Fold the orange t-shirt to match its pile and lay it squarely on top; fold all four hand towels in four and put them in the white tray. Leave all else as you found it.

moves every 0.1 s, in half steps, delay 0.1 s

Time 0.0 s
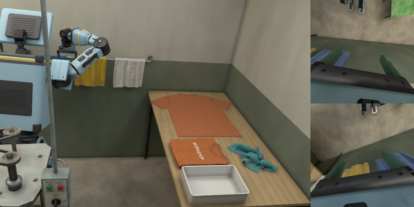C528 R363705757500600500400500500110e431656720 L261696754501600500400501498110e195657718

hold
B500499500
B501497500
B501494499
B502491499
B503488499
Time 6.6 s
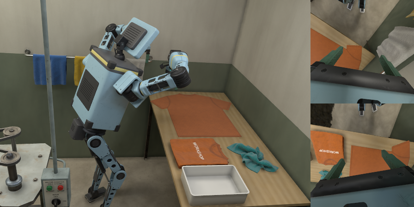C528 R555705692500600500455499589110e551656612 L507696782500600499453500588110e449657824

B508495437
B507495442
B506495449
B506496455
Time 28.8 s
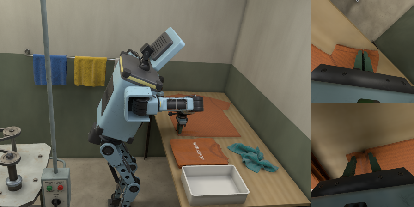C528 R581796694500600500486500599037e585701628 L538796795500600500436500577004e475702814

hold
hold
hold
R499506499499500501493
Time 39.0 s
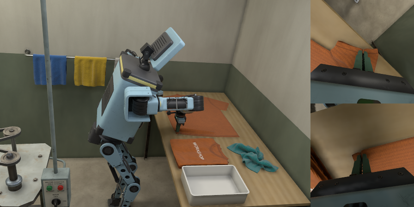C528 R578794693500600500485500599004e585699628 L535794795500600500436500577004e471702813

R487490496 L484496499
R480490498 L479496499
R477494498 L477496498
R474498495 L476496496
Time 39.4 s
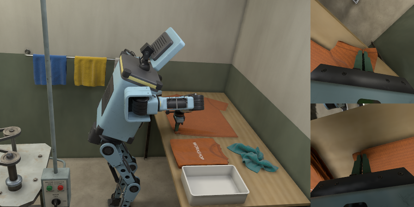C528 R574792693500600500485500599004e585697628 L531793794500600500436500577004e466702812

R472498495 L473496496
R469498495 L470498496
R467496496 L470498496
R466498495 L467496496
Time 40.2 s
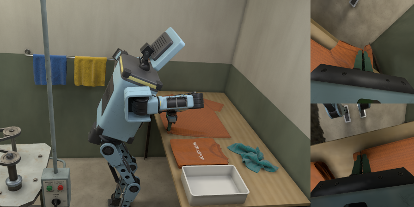C528 R559791691500600500485500599004e584695631 L517791792500600500436500577004e451700807

R455498492 L456498494
R452498492 L456498494
R452500492 L456500494
R455500495 L457500495
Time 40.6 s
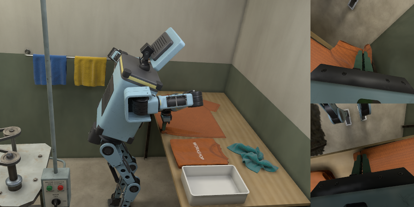C528 R549791690500600500485500599004e583695634 L508791791500600500436500577004e443698802

R460500495 L462500496499500499500
R466500495 L470500496
R476500496 L476500496
R489500497
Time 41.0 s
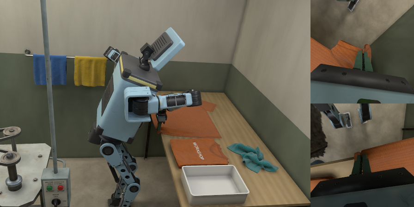C528 R541791689500600500485500599004e582696637 L501791790500600499436501577004e436695798

R496500499 L497500500
hold
R500500500
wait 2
R503496500499500501500 L503492500
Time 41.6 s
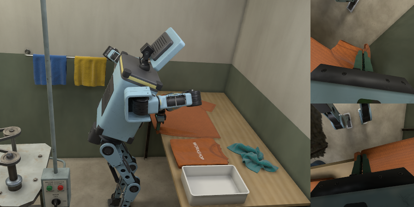C528 R541791689500600500485500599004e582696637 L500791790500600499436501577004e436695798

R503492500 L507482501501502501500
R506488500499500501500 L513474501501504501500
R506486500500500503500 L516468501500506500500e499500499
R508482500499500504500 L521462501500506500500e500502500
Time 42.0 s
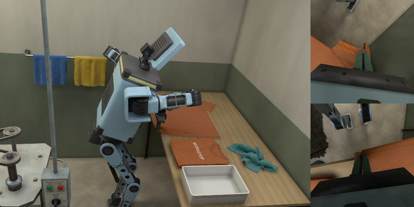C528 R542789689499600500485500599004e582695636 L502787790500600500438500578004e436694798

R511480500500500506500 L526458502500506500500e504500504
R513482501500500506500 L530458504500508500500e511502508
R514482503499500504500 L534458502500508500500
R516484501497500506500 L535462504500508500500
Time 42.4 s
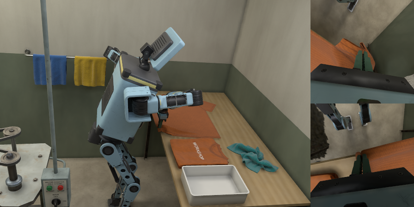C528 R544785689495600500485500599004e583693633 L508778791500600500442500581004e438694800

R516486501499500507500 L537466505500508500500
R516488501500500506500 L541468504500510503500
R518488501499500507500 L544470503499512504500
R520488502499500507500 L545472505497516506500
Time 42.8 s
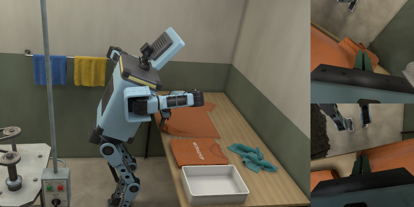C528 R547782689490600499485500599004e584692629 L517770791499600499448500585004e446695804

R521488504497500509500 L550472506499516507500
R523488502497500509500 L554472508499516507500e564512529
R526490502499500507500 L557472507499518507500e570514526
R527492504500500508500 L558474506499518507500
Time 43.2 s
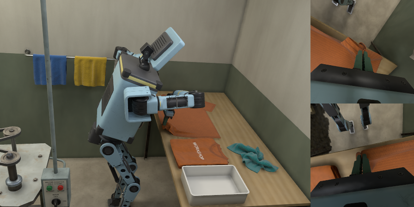C528 R552780690484599497485500599004e585693625 L528764793494600498458500591004e459697810

R527492504499500510500 L559478505500516506500
R526492502497500509500 L561484506499516504500
R524494504499500507500e500502494 L560488507497518506500
R524498504499500507500e500504494 L557494507499518507500
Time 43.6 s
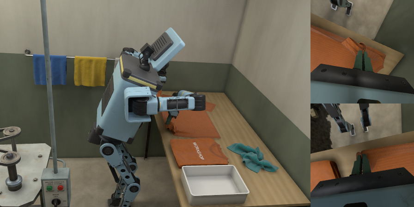C528 R558778690477597497486500599004e586695623 L541759794489599497470500595004e475698814

R526500502499500510500e501510496 L555498506500516506500
R526504502499500510500e503516497 L555506506499516504500
R527504504499500507500 L558510506496516504500
R526506505499500507500 L558516506496516504500
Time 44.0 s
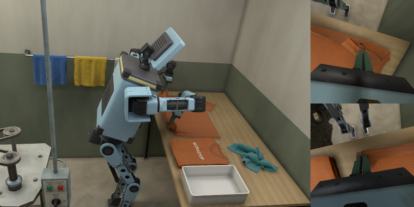C528 R563778691471595496486500599004e586697622 L553760795484599497483500598004e490700815

R526510505499500507500 L557522507497516503500
R524512504497500509500 L555524506497516503500
R526512502497500509500 L554526505499516504500e563504489
R524514504500500508500 L552528506499516504500e563504486
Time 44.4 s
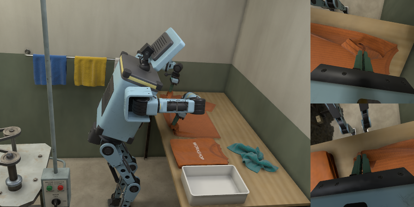C528 R569780692465593494486500599004e586702623 L565764796480598496494503600004e504701813

R521516504500500508500 L550528506497516503500e556508485
R518514504499500507500 L544532506497514503500e552512484
R516514501499500507500 L541532506497512503500
R516514501499500507500 L537532505499510501500
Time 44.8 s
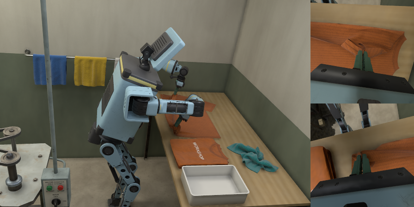C528 R573783692459591494485500599004e585706625 L576771798476597496505506600004e515704809

R516516501 L535534504499510501500
R516516501499500504500 L534536505499508499500
R513518501499500504500 L533540504499508499500
R511518503499500504500 L530544504499508499500
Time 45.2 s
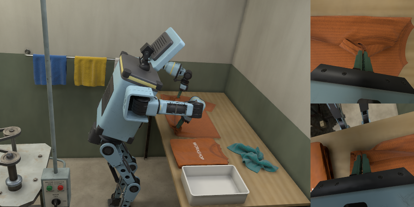C528 R576786692455589493486500599004e584710627 L583779799475597496512507599004e524707805

R511518503499500504500 L526544502499506501500
R510518501499500504500 L521540504499506501500
R507514501500500503500 L517534503500506500500
R506512500500500503500 L513528501
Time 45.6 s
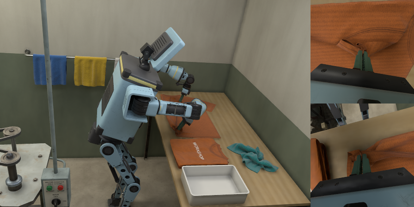C528 R579790693452587493485500599004e583714629 L588788799474596495517509598004e530712801

R503510500500500503500 L508522500499502499500
L504512501
L501504501500502500500
L500500500
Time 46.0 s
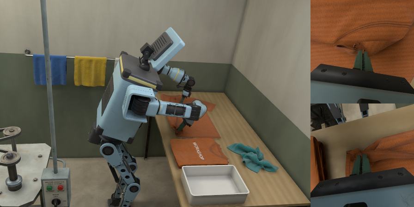C528 R579792693451587493485500599004e582715630 L590791800475597495518510598004e531714799

hold
hold
hold
hold
R497496500 L494490500
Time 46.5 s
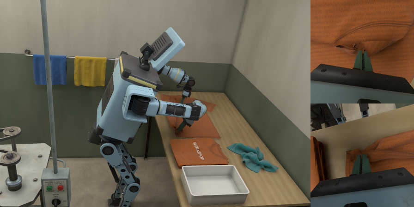C528 R579792693451587493485500599004e582715630 L590791800474597496518509598004e531714799

R493490499 L487478499500498500500
R487482496 L479468496500496500500e476476519
R483478495 L472462495501496501500
R479474496 L466454495501494501500
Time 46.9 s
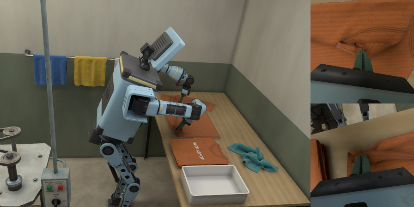C528 R577788692451587493486500599004e584712627 L586785799475597496516508598004e527709803

R476474496 L462452494500494500500
R476474496 L459450494500494500500
R474476495 L457452495501494501500
R473478493 L456454494501494501500
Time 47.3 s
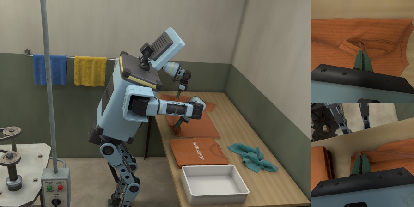C528 R571783692451587493486500599004e585709624 L577774798475597496512507599004e517705808

R473482493 L456458494500494503500
R472484495 L455460492500494503500
R470484493 L453460494501494501500
R470484493 L450462494500494500500
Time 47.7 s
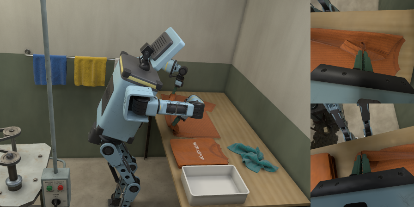C528 R565779690451587493486500599004e586706622 L567765796474597496507506600004e507702812

R470488493e503484494 L449466492500494500500
R472490495 L455470492501494501500
R476492493 L462474494
R480494495 L469480495501496501500
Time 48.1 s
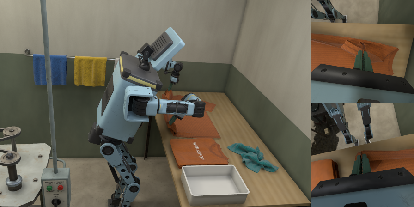C528 R559777689451587493485500599004e586704621 L557759795475597496503505600004e497700814

R486496497 L477488498
R496500499500500503500 L497500500499500501500
R507502501500500506500 L517512503497504503500
R514506503499500507500 L535524504497506506500
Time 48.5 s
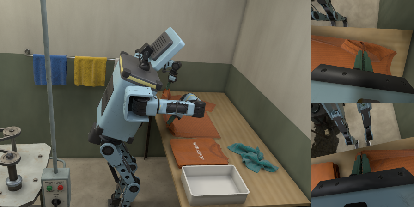C528 R558777689449586493486500599004e586704620 L556758795473596495503506600004e497700814

R517508503497500509500 L544532506497508506500
R518510501497498511500 L547536506496510504500e555506489
R520510502499498510500 L547540506496510504500e558506486
R518510504499500510500 L547540506497512506500
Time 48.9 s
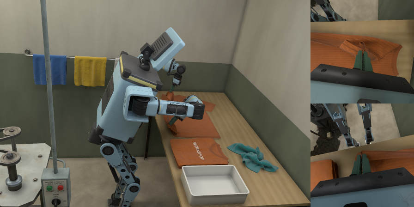C528 R562778689443582492485500599004e586708622 L566766796469595494509509599004e509702811

R517510503499500510500 L543542505497512506500
R516512501497500509500 L538542506497508503500
R516514501499500507500 L535542506499506501500
R513514501500500506500 L533542504499506501500
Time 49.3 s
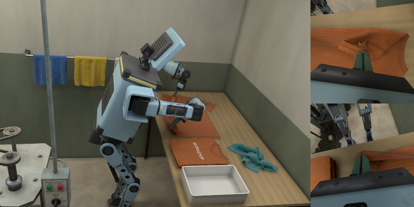C528 R565781690438578491485500599004e585713624 L574775797465593494515512598004e520706807

R513514501499500504500 L531542502499506501500
R511512503499500504500 L527540504499506501500
R510512501499500504500 L521538504499504501500
R507510501 L517530503499504501500
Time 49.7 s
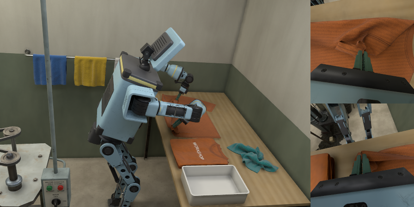C528 R568784690435575490485500599004e583715626 L580784798463593494519514597004e527710803

R503508500500500503500 L511520500
R501504499 L506510500
R501502499 L501504501
hold
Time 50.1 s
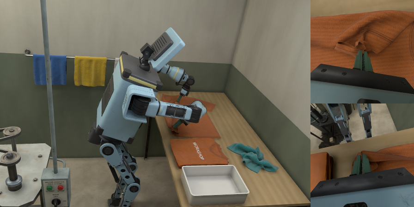C528 R569785690434574490485500599004e583717627 L582787798463593494520514597004e530712801

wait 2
R503502500 L504500501
R506502500 L510500501
R508502500 L517502503
R510502498 L520502505
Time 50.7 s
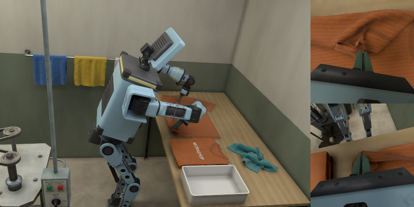C528 R569785690434574490485500599004e583717627 L583787798463593494520515597004e532712800

R511504497 L521504507
R514504497 L521502507
R513504498 L521502507
R510502498 L520502505
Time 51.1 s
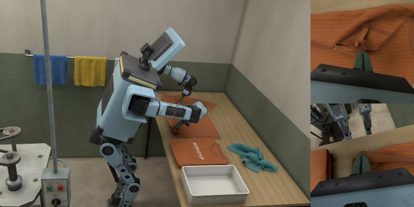C528 R572786689434574490485500599004e583717628 L588787799463592493520515597004e536713796

R508502497 L518504504
R507502498 L513502504
hold
L501500501501500499500
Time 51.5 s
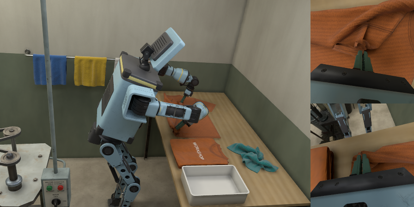C528 R574786689434574491486500599004e582718628 L591788800463592493520515597004e539714794

L501500501
hold
hold
hold
hold
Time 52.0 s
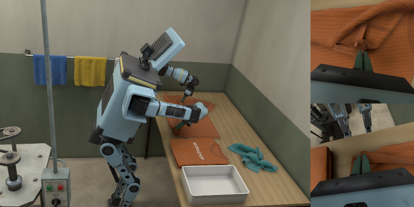C528 R574786689434574491485500599004e582718628 L591788800463593494520514597004e539714794

hold
R500498500500500497500 L496492499501498499500
R497494500 L490482499501496496500e482480519
R496490501500500494500 L483472497501496496500
R493488502501500490500 L477466495503494494500
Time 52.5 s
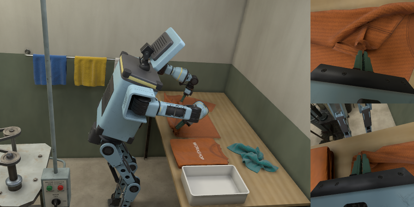C528 R573785689436576491486500599004e583716627 L589784800465594494518513598004e535710797

R492488500501500490500 L472462495504492493500
R492486500503500489500 L467456496503490491500
R490486502503500489500 L462456494503488491500
R487486502503500489500 L457456492503488491500
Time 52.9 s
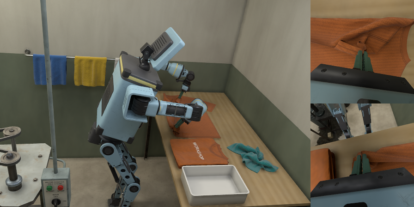C528 R571782690443581492485500599004e584712624 L582776799472596495512508599004e523706805

R487486502501500487500e507470493 L456460494504488493500
R486486500501500487500 L453462494504486493500
R483488500503500489500 L449462492504484493500
R483486500503500489500 L443462493504482496500
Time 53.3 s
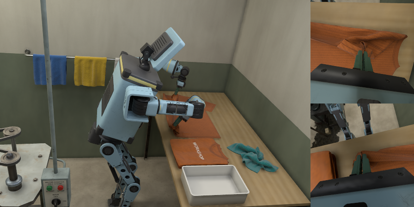C528 R568779690451587493485500599004e586706622 L572767797479598496502504600004e509702811

R482486499503500489500 L440462493503482497500
R479488499501500487500 L438464493501482496500
R477490500501500487500 L435468493503482494500
R476490499503500489500 L432472493504480496500
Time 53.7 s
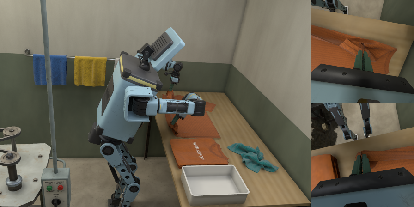C528 R564777690459591494486500599004e586701621 L559759796483598497488501599004e494699814

R477492498503500489500 L432480493504480496500
R477496498503500489500 L433488494504482496500
R474500498501498487500 L433498494503482494500
R472504498501500487500e497476511 L433506494501480493500
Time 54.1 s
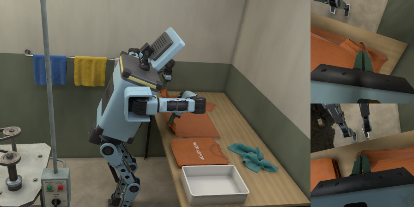C528 R559776690468594495485500599004e586697621 L544756794488599498474499597004e477698814

R472506498503500486500 L431514491501480493500e416500486
R472508498504500487500 L431522491501480493500e413502480
R472510498503500489500 L432526493501480493500e413500475
R472512498501500487500 L432530493501480493500e416496469
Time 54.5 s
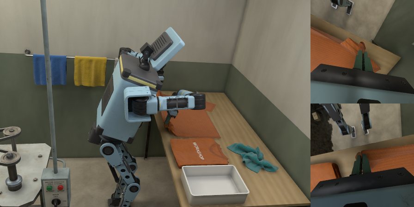C528 R553777690477597497485500599004e585692624 L529761793494600498460499592004e458697810

R473514496501500487500 L435534493501480493500
R476510499503500486500 L439534494503480491500
R477514498503500489500 L446536495501482493500
R479516496501500490500 L452536495501484496500e450496468
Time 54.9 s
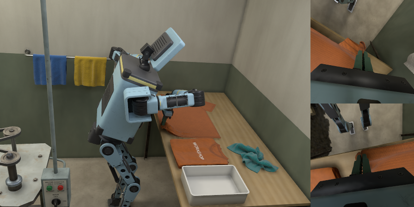C528 R547781689487599498485500599004e584690629 L516768791499600499447500585004e442695802

R482518496501500490500 L455540495501488499500e461498474
R483520497501500490500 L456544497500490500500e468496478
R484522499503500491500 L459548496500492500500e476498482
R484524499501498493500 L463550498500492500500
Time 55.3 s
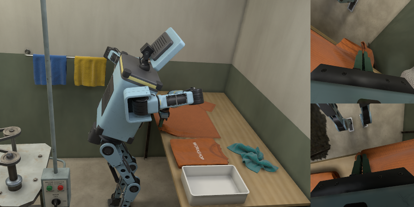C528 R543785689494600499486500599004e583691634 L506778791500600500441500581004e435695797

R487522499501500493500 L470548499500492500500
R489520500501500493500 L476542499500494500500
R493516499 L483534497500494500500
R496512499500500497500 L487526499
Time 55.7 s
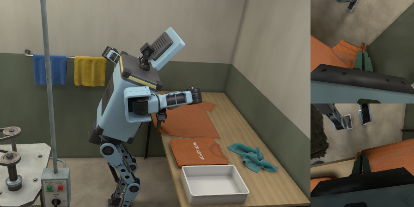C528 R541789689499600500485500599004e581693638 L501787790500600500437500578004e434695797

R497506500500500497500 L493514499
L497504500
hold
R501500499
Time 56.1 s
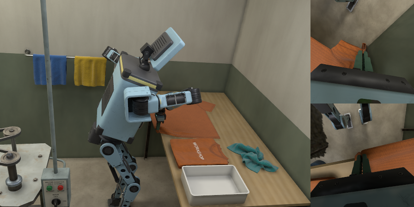C528 R541790689500600500485500599004e581693639 L500789790500600500437500577004e434695797

L500500500499498501500
hold
hold
hold
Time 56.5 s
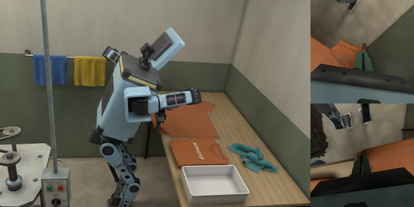C528 R541790689500600500485500599004e581693638 L500789790500600499436500577004e435695797

R500498500499500501500 L504492501e497506497
R503494500500500503500 L510484501500502500500
R506490500499500504500 L513478501500504500500
R507488501500500506500 L516472501500506500500
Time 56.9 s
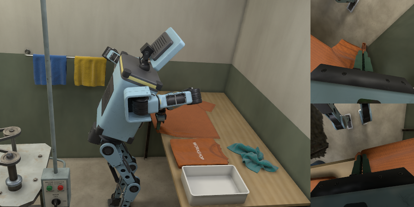C528 R541789689498600500485500599004e582693637 L502786790500600499437500578004e435695797

R510488501499500507500 L523466502501506499500
R511486500499500507500 L526464502500506500500
R511486500499500507500 L531464502500506500500
R513486501499500507500 L534466502500508500500e517508514
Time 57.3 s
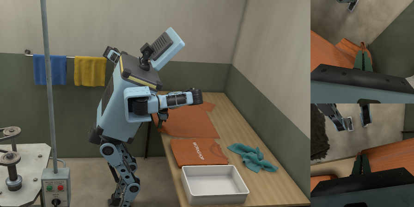C528 R543786689493600499485500599004e583692634 L507779791500600499441501581004e437694799

R513488501497500509500 L535468504500508500500e521510515
R513488501499500510500 L537468505500508500500e527508518
R514490503499500510500 L538472504500510503500e536504523
R516490501499500510500 L540474505500512506500e546504527
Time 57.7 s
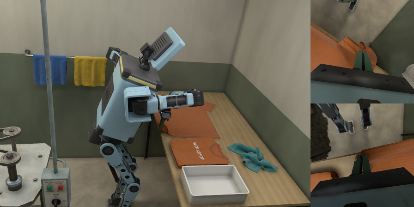C528 R546783689486599498485500599004e584692630 L515772791499600499447500585004e443696803

R516492501497500511500 L543476505499514507500e553506529
R518490501497500514500 L548474505499516507500e556510529
R518492501497500514500e504508484 L550476503497516509500e564508529
R520492502497500514500 L554476505497516509500
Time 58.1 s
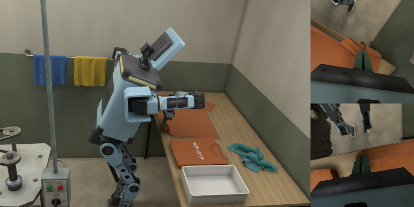C528 R550782689476597497485500599004e585694626 L525766792493600498457499590004e455698809

R523490502497500511500 L555478506497516509500
R520496500497500514500 L555482506497518509500
R518494501497500514500 L555484506499518507500
R518494501497500514500 L552488506499516507500
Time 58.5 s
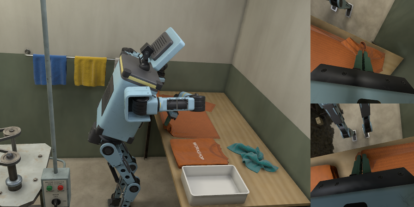C528 R554780689466594495485500599004e586697623 L537762793487599497468499595004e471698813

R518496501499500513500 L551492505497516509500
R517498503499500513500 L550498506497516509500
R516500501497500514500 L548504505497516509500
R516502498497500514500 L548510505496516507500
